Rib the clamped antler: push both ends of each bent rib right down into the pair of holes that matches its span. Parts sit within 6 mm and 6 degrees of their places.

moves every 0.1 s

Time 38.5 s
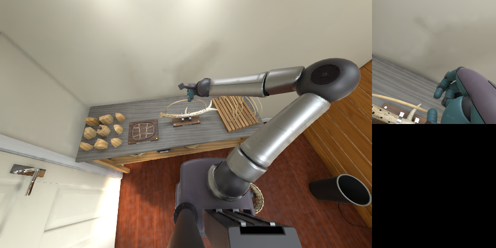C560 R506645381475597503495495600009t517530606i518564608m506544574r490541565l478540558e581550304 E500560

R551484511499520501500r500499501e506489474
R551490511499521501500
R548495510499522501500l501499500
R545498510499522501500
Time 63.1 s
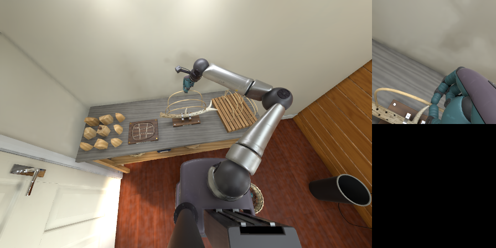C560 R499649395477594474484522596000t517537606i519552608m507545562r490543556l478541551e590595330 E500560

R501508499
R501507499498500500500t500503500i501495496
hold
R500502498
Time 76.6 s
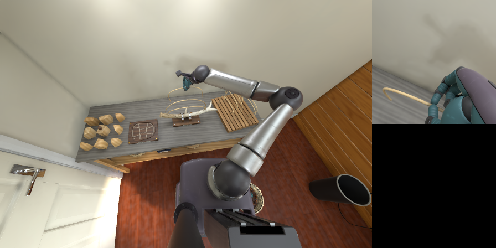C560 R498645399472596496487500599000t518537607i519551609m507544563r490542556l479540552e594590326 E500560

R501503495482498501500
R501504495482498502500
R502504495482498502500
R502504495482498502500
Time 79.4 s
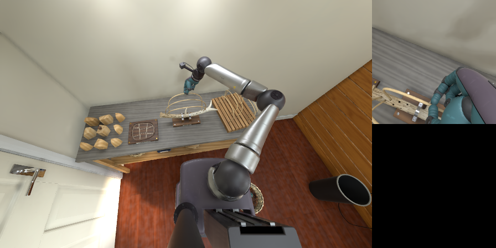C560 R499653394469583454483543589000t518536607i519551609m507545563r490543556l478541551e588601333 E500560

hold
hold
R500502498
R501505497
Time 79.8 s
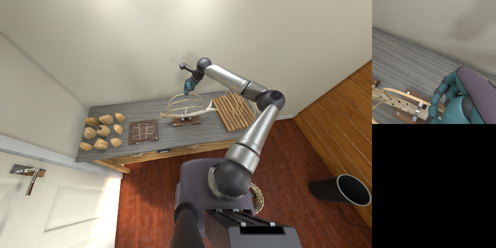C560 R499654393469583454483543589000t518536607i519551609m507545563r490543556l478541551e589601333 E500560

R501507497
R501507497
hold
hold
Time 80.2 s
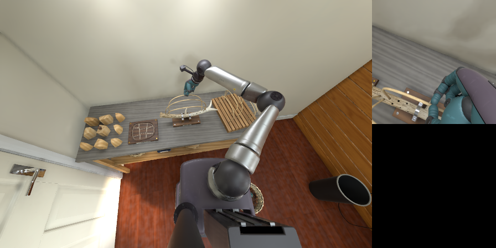C560 R499656393468583454483543589000t518536606i519551608m507545563r490543556l478541551e589602332 E500560

hold
Rt500503499i501497498
Rt500501500i500499500
Rt500498500i500502500
Rt500495500i499505500
Rt500490500i498514500m500500502r500499502l500499501
R500500499m500501504r500497503l501497503
Rt500498500i499507499m500500506r500498506l501498505
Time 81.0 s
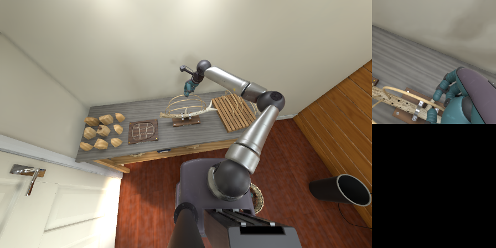C560 R499657393469583454483543589011t518528606i518562608m507545565r490541557l478540552e589602332 E500560

Rt500502500m500500506r500499504
R502494501500501499500m500499505r500500503
R505485503500502499500m500499505r500500502l500501503
R516477507501505499500m500499504r500500502
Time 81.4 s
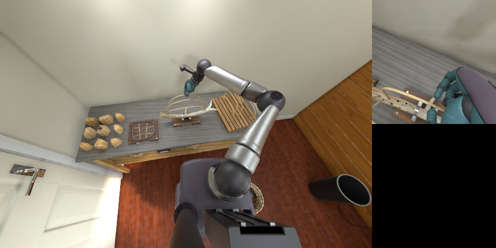C560 R500655393469583454484543589009t518530606i518564607m507544572r490540562l479539556e589601332 E500560

R533475510503510498500r500500502l500500503
R547477512504515496500r500500502
R554482511504519495500r500500502
R554487510504520495500r500500502
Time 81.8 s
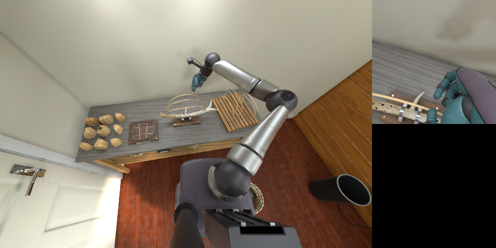C560 R513647398465586463500540592009t518530606i518564607m507544574r490540565l479539559e595594326 E500560

R552491508504520495500
R549494507504520494500
R547496506505520494500
R546499506505521494500
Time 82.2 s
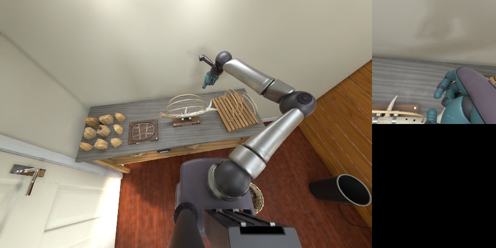C560 R531645402463590476525534591009t518530606i518564607m507544574r490540566l479539559e601588318 E500560

R545501505505521494500e510489483
R544502505504521495500e508490485
R543503504504520495500e507490486
R542505503504520495500e505489487
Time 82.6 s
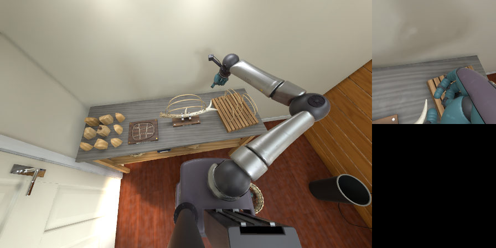C560 R547646404465593490549528583009t518530606i518564607m507544574r490540566l479539559e604584312 E500560

R542505503505520494500e504490488
R543508503505520494500
R543509503505520494500
R543511503504520494500
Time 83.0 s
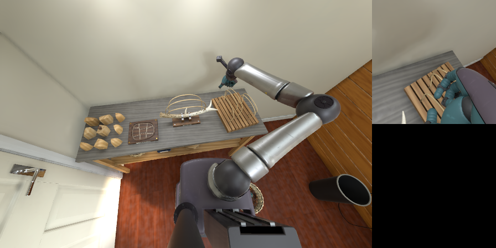C560 R562649406470595503569519569009t518530606i518564607m507544574r490540566l479539559e605581308 E500560

R543513503504521494500
R545516503504521494500
R546519503505521494500e502506501
R546523503505520495500e503511503
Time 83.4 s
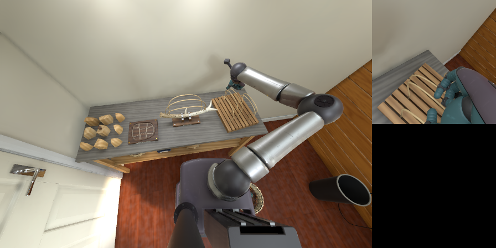C560 R579654408479597515586511550009t518530606i518564607m507544574r490540566l479539559e605580307 E500560

R545526503504518495500e503514505
R540526502503515495500e502513506
R531523502503512496500e502513506
R520517501502508497500
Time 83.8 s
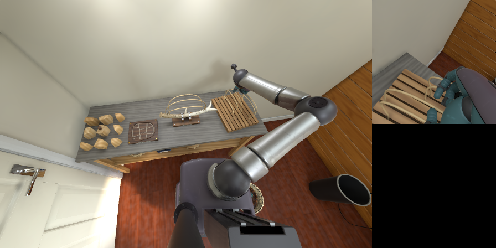C560 R593664409488597522594504533009t518530606i518564607m507544574r490540566l479539559e606585309 E500560

R510509500
hold
hold
hold
hold
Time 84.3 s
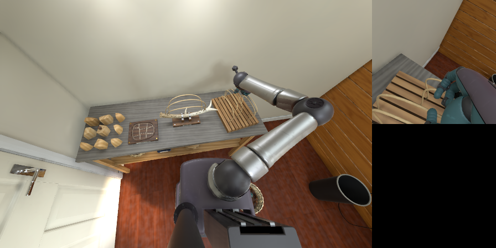C560 R596666410490597523596503529009t518530606i518564607m507544574r490540566l479539559e607587309 E500560

hold
R498499499
hold
R498499499
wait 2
R498508499501500501500
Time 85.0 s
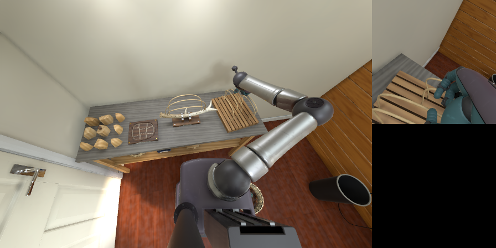C560 R596666410490597523596503529009t518530606i518564607m507544574r490540566l479539559e607586310 E500560

R497516500
R496522499
R496520499
R497514498
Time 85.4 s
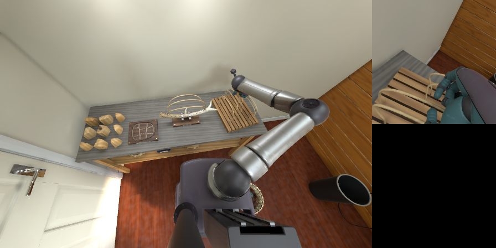C560 R595673410489596524596503529009t518530606i518564607m507544574r490540566l479539559e607590311 E500560

hold
hold
hold
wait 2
Rt500505500i501495500
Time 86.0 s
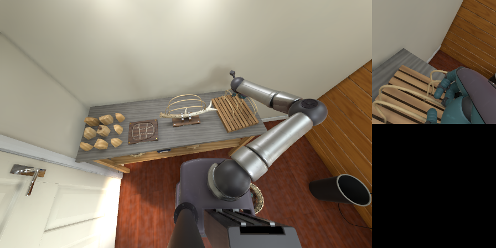C560 R595674410489596524595503530008t518530606i518564607m507544574r490540566l479539559e607590311 E500560

hold
hold
Ri500495500
Rt500501500
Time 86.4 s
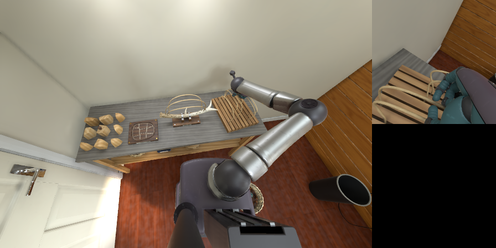C560 R595674410489596524595503529001t518535606i518558608m507544574r490540566l479539559e607590311 E500560

Rt500497500i500495500
Rt500496500i501495500
Ri501495500
Rt500502499i500499499
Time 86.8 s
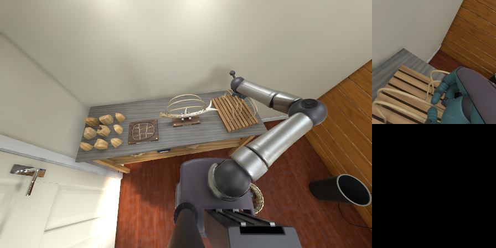C560 R595674410489596524595503529001t518532606i519552608m507544574r490540566l479539559e607590311 E500560

Rt500504500i500498500
Rt500505500i500499500
Rt500504500
R500495499t500500499
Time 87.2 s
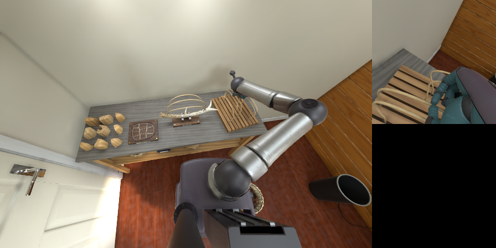C560 R595674410489596524595503529000t518536606i519552608m507544574r490540566l479539559e607590311 E500560

R500487499t500502498i500497498m500500499r500500499l500500499
R500479499t501503498i501496497m500500497r500500497l501500497
R500474499
R500474499t500502500i500497499m500500497r500500497e501492494
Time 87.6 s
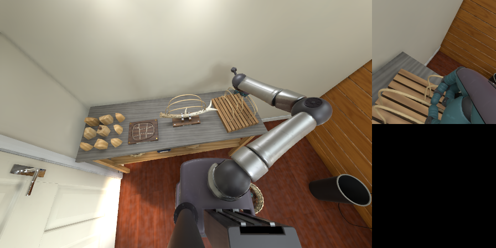C560 R595668410489596524596503529000t518536606i520551608m507544571r491540563l479539557e606587310 E500560

R500476500m500500497r500500497l500500498e501493494
R500482499m500500497l500501498e500494496
R500489499r499501498
R500495499
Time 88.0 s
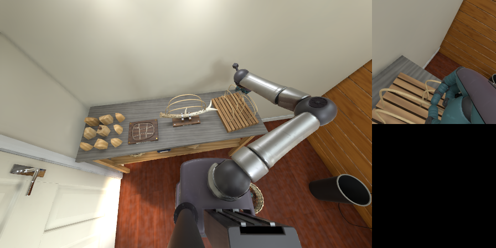C560 R595662410489596524596503529000t518536606i519551608m507544568r490541560l479540555e606584309 E500560

hold
hold
hold
Re496492501
R499500499e486477504
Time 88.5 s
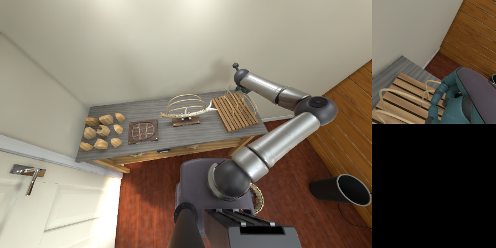C560 R595662410489596524596503529000t518536606i519551608m507544568r490541560l479540555e606584308 E500560

Re477465506
Re470461508
Re467462509
Re465465509
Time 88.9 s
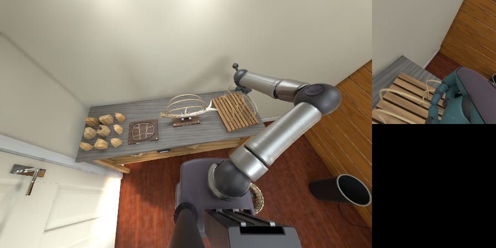C560 R595662410489596524595503530000t518536606i519551608m507544568r490541560l479540555e597571311 E500560

Re464469510
Re463473510
Re463476510
Re462480511
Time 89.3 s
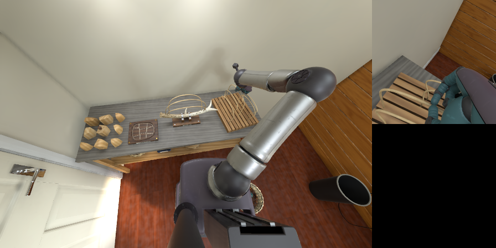C560 R595662410489596524595503530000t518536606i519551608m507544568r490541560l479540555e584561315 E500560

Re463483511
Re463486511
Re464489510
Re464491510
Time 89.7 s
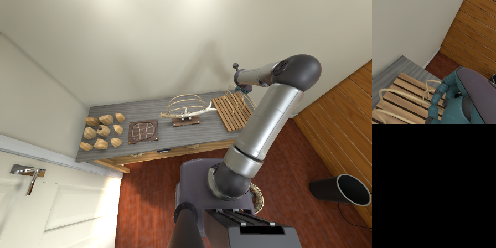C560 R595662410489596524595503530000t518536606i519551608m507544568r490541560l479540555e571555318 E500560

R503496495e471491505
R510490486500499500500e485487494
R518482474501497500500
R525474462503494499500
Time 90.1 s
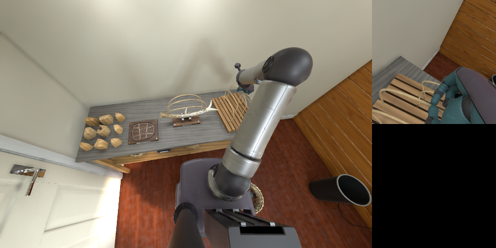C560 R598659406489596524595503531000t518536606i519551608m507544568r490541560l479540555e565551317 E500560

R529470454505491498500
R528468449506487497500
R526467447506485496500
R522467445507484496500
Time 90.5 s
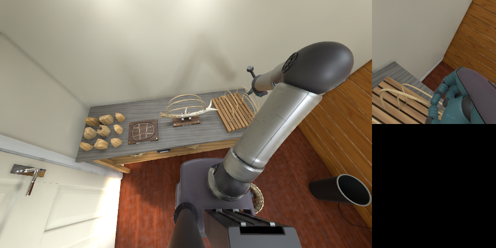C560 R608648390489595529590498543000t518536606i519551608m507544568r490541560l479540555e565540301 E500560

R517467443507482496500e473476463
R512468441508481496500e470479466
R507468441508481496500
R502468441509480496500i501497497
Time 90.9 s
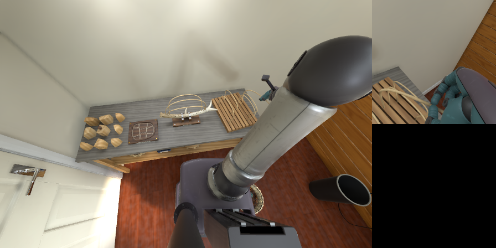C560 R613637370487593535578488561000t518536606i519551608m507544568r490541560l479540555e556532288 E500560

R497469441509480495500t500503499i501496497m500500499r500501499l500500499
R489470442509479495500m500500498r500501498
R481471446509479495500t500504498m500500497l500501498
R473474450509479496500i501495497m500500497r500501498
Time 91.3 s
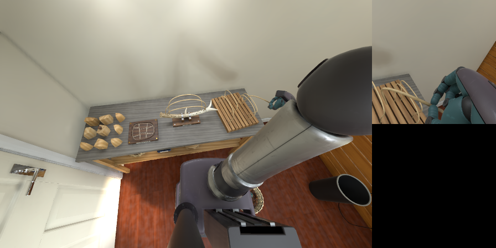C560 R610626351483589541560476577000t518536606i519551608m507544566r490542559l478541554e549528274 E500560

R464477456509479496500r500501498l500501498
R455482463509479496500m500501498r500501498
R446488474509479496500
R440496486508479496500
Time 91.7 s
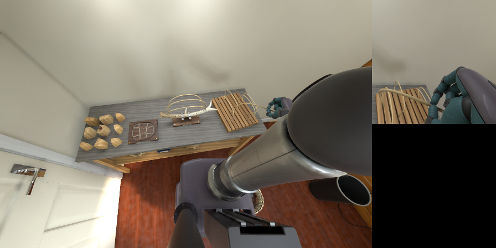C560 R595619337477586546538464585000t518536606i520551608m507545564r490543557l478542552e540526264 E500560

R438505498508479496500
R439514508508479496500
R442523516508480496500
R446530521508481496500i500496497
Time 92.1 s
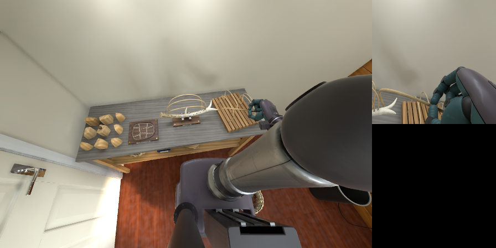C560 R574622339470582548514454588000t518536606i520551608m507545563r490543557l478542552e540526263 E500560

R450536523508482496500t500503499
R454541524508483496500i501496497
R458545523507485497500t500504498
R460549521506488497500
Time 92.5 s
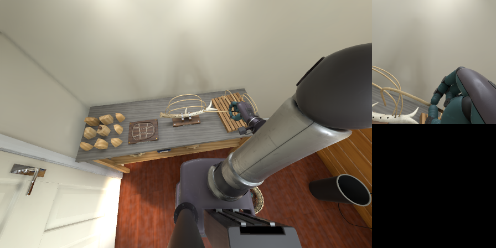C560 R556636347464580549493446584000t518536606i519551608m507545563r490543557l478542552e554530281 E500560

R461550517504491498500t500503499m500500501r500500501
R459551513t500502499i500497497m500499502l501499501
R458547509i500497498m500499503r500499502l501499502
R456540505r500499502
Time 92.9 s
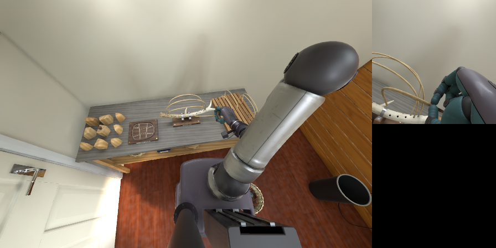C560 R542653352461579548486443581000t518536606i519551608m507544565r490542558l478541552e566542305 E500560

R455532503m500500502r500499502l500500502e489536555
R449521502e460527550
R442511502e437517539
R440498503e424500517
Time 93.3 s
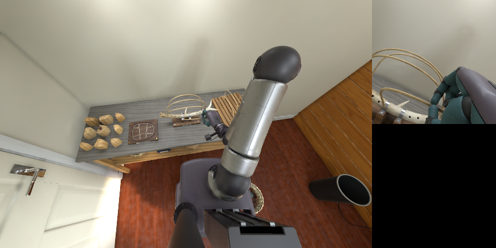C560 R524663354461579548485443581000t518536606i519551608m507544567r490541560l478541554e556553322 E500560

R443489504e422487496
R454483505e435481482
R466484505e463481478
R481489503e486487484
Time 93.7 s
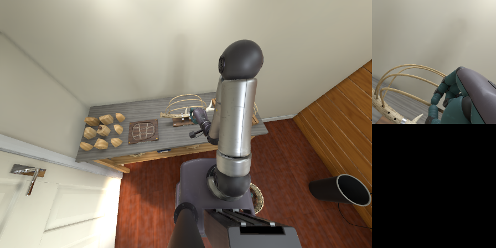C560 R507658356462579549485443581000t518536606i519551608m507544567r490541560l478541554e534548319 E500560

hold
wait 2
R501499499
hold
hold
